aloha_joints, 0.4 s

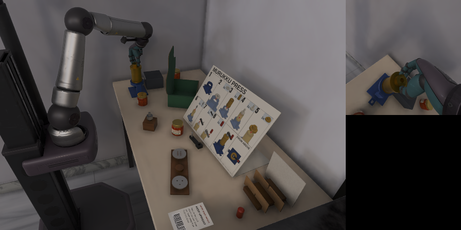R joints -42 29 -9 79 43 64 -84, 423 406 184, -1 0 -100, -22 97 0, 25, tips 6 27 123, 25 66 125, 6 67 125, -10 43 56, -22 42 51. Torso joints 555. Base. Camera 213 -826 731, 27 76 -59, 94 -33 1
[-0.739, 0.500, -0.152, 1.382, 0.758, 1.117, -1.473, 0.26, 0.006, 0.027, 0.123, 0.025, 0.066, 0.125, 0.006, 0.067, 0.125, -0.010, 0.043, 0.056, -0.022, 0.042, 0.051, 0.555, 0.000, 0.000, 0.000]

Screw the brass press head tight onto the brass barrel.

[-0.742, 0.494, -0.155, 1.390, 0.758, 1.107, -1.464, 0.33, 0.006, 0.022, 0.123, 0.025, 0.071, 0.125, 0.006, 0.071, 0.125, -0.010, 0.042, 0.056, -0.022, 0.042, 0.051, 0.555, 0.000, 0.000, 0.000]
